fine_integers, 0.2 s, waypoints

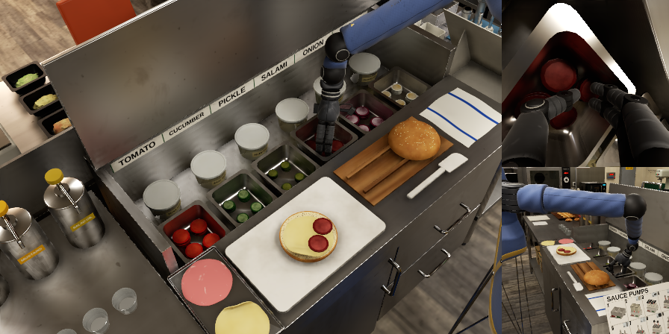R 691 -439 34, -7 44 -90, -14 89 44, 15, tips 0 -20 177, 15 18 178, -15 17 178. Base. Camera 379 702 1369, 30 -57 -77, -92 -39 -7
69080,-43910,3374,2337,-30106,-7017,1512,0,-2023,17724,1517,1770,17834,-1517,1707,17837,0,0,0

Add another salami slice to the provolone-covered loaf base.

69027,-43839,3840,2312,-29349,-9534,1438,0,-2003,17723,1517,1763,17839,-1517,1697,17841,-3,1,3
